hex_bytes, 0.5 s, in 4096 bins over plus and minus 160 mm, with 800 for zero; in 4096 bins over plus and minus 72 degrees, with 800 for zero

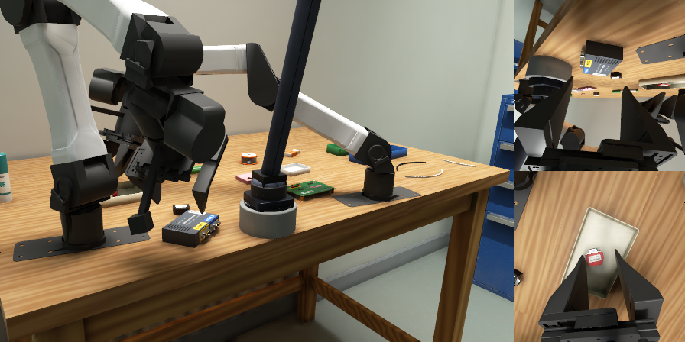R -300 257 828, -22 93 -30, -91 -9 40, 44. L -113 237 625, 14 74 66, -95 -8 29, 73. Camera 313, 1 28 96, 100 -3 0

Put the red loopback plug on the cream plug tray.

83E61A5108447E480869380080080080080080006C
